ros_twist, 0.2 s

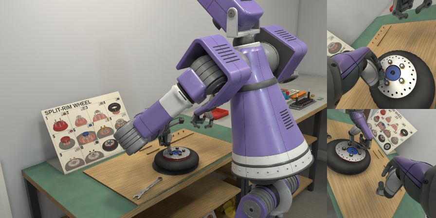R 356 -176 122, 0 0 -100, 87 50 -1, 9, tips 17 30 106, 18 64 108, 6 43 74, -10 40 66. L 388 17 66, -14 -4 -99, -78 62 9, 2, tips 18 -35 105, 19 -59 108, 6 -44 72, -10 -40 63. Base. Camera -591 967 709, 69 -65 -31, -70 -71 -5

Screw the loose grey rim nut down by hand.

right_twist: {linear: {x: 0.000, y: 0.000, z: 0.000}, angular: {x: 0.00, y: 0.00, z: 0.00}}
right_gripper: {position: 0.009}
right_thumb: {thumb_x: 0.000, thumb_y: 0.000, thumb_z: 0.000}
right_index: {index_x: 0.000, index_y: 0.000, index_z: 0.000}
right_middle: {middle_x: 0.000, middle_y: 0.000, middle_z: 0.000}
right_ring: {ring_x: 0.000, ring_y: 0.000, ring_z: 0.000}
left_twist: {linear: {x: -0.002, y: 0.000, z: -0.002}, angular: {x: -0.23, y: -0.07, z: -1.71}}
left_gripper: {position: 0.000}
left_thumb: {thumb_x: 0.000, thumb_y: 0.000, thumb_z: 0.000}
left_index: {index_x: 0.001, index_y: 0.007, index_z: -0.001}
left_middle: {middle_x: 0.000, middle_y: 0.000, middle_z: -0.014}
left_ring: {ring_x: 0.000, ring_y: 0.000, ring_z: -0.009}
cmd_vel: {linear: {x: 0.000, y: 0.000}, angular: {z: 0.00}}
